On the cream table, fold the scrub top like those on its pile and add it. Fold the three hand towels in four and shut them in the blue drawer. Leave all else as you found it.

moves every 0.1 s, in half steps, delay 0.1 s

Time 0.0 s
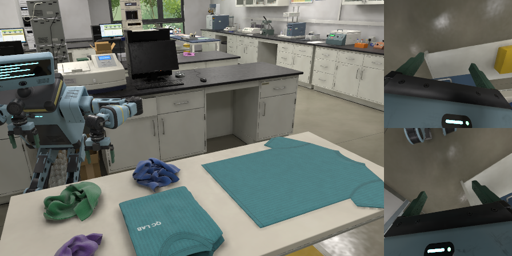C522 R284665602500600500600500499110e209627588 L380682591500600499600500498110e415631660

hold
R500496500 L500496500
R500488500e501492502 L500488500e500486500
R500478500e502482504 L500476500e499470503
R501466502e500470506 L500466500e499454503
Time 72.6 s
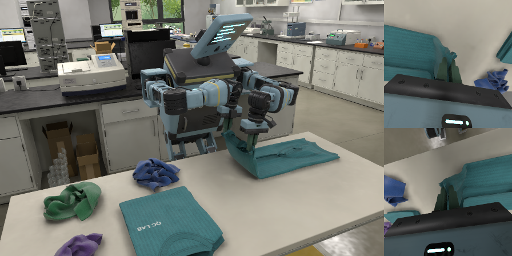C522 R538646587487599495592514536006e481592546 L559644537487599495408486463007e611603600

B500509500
B500513500
B500517500
B500520500
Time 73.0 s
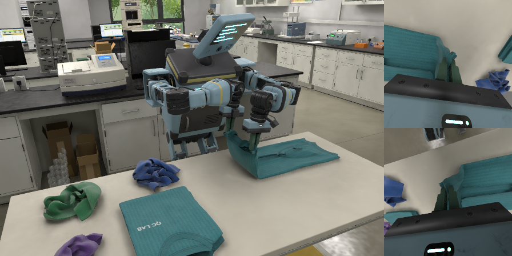C522 R541646588487599495592514536006e484592548 L562644538487599495408486463007e615603602

B500522500
B500525500
B501528500
B501530500
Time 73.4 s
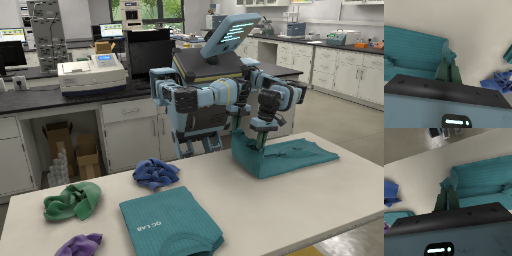C522 R550646592487599495592514536006e493592551 L571644542487599495408486463007e624603605

B500532501
B500534501
B500536500
B500537500
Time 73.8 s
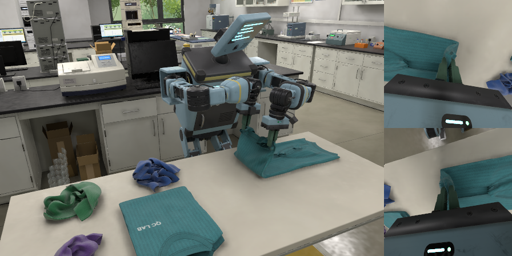C522 R563646597487599495592514537006e506592556 L584644547487599495408486463007e637603610

B500538500
B500539500
B500539500
B500539500
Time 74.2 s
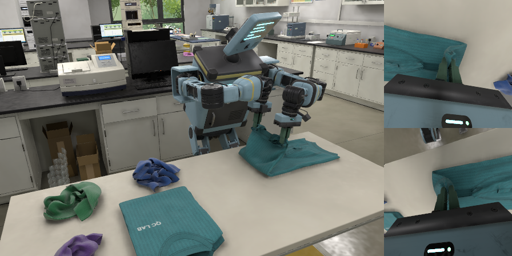C522 R577646602487599495592514537006e522592563 L598644552487599495408486463007e652603617

B500539500
B500538500
B501537501
B501536501
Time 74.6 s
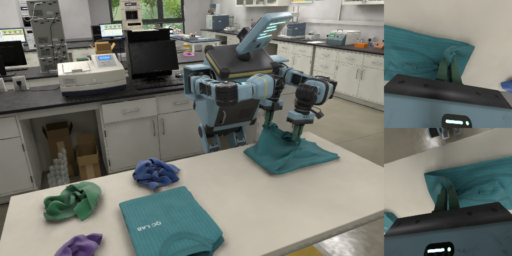C522 R593646608487599495592514537006e537592569 L613644558487599495408486463007e668603623

B500534500
B500532500
B500530500
B500528500
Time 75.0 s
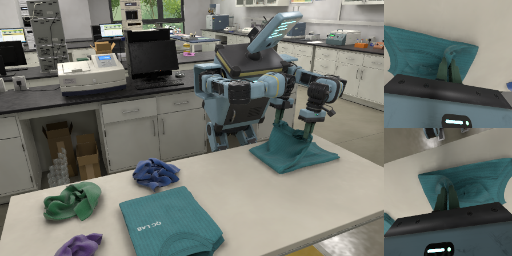C522 R609646615487599495592514537006e551592574 L630644565487599495408486463007e682603629

B500526500
B500523500
B500520500
B500516500
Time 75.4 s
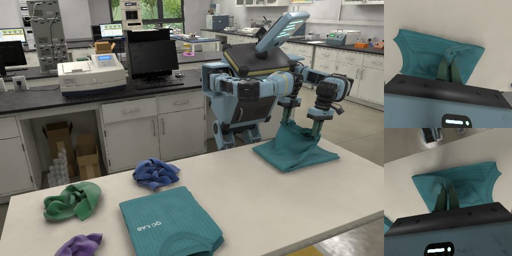C522 R619646619487599495592514537006e562592579 L640644569487599495408486463007e693603633

B500513500
B500510500
B500506500
B500503500
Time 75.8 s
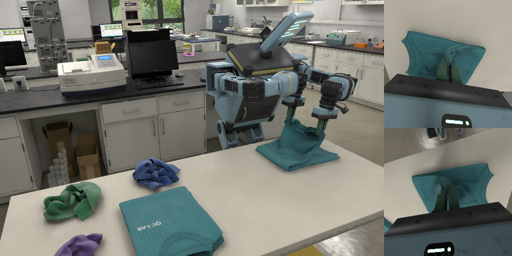C522 R625646621487599495592514537006e568592581 L646644571487599495408486463007e698603635

hold
hold
hold
hold
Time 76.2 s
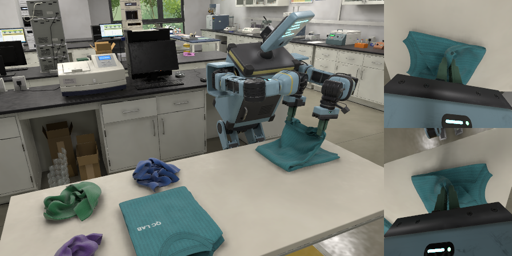C522 R625646621487599495592514537006e568592581 L646644572487599495408486463007e699603635

R512512504499500503500 L510512504499500503500
R522526506498500505500 L522526506498500505500
R527532508498500505500 L528532506499500507500
R528532506498500505500 L526532506499500507500
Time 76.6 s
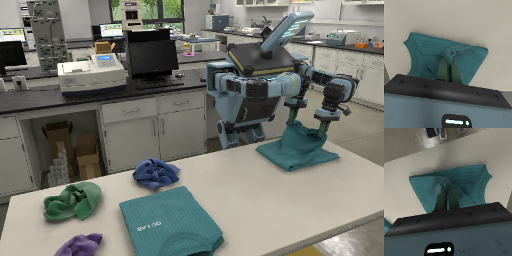C522 R628649622484599494592517537006e571593582 L649647572485599494409484463007e701605637

R526530506498500505500 L525530507496500506500
R526530506498500505500 L525532507496500506500
R525532509497500508500 L525532507497500508500
R523534508497500508500 L523534508499500507500
